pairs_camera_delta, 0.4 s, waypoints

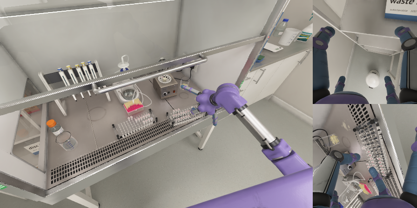R 248 10 825, -17 17 97, -74 63 -24, 42, tips 0 -31 179, 146 0 157, 0 31 179, -146 0 157. L -886 -8 339, -52 34 78, 20 -84 50, 195, tips 0 110 179, 110 0 179, 0 -110 179, -110 0 179. Camera 731, 0 -70 -72

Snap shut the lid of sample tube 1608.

R: position x=+6 y=-15 z=+52 rotation rx=-14.7 ry=-4.0 rz=-12.7 grip=-1 middle middle_x=+0 middle_y=+0 middle_z=+1 ring ring_x=+0 ring_y=+0 ring_z=+0 | L: position x=+0 y=+0 z=+0 rotation rx=+0.1 ry=+0.1 rz=+0.0
